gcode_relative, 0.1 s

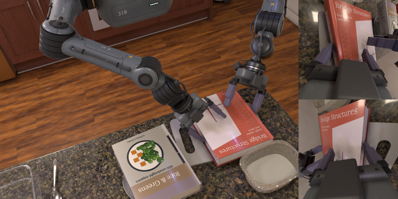R 627 48 68, 29 57 -77, 20 -82 -53, 94. L 596 174 70, 46 -57 -68, -31 -82 48, 94. Base. Camera 1204 -263 889, -68 15 -72, 32 94 -11

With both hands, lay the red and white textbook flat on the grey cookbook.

T1 G91 G1 X-0.4 Y0.6 Z11.8
T2 G91 G1 X-0.9 Y-0.4 Z11.1
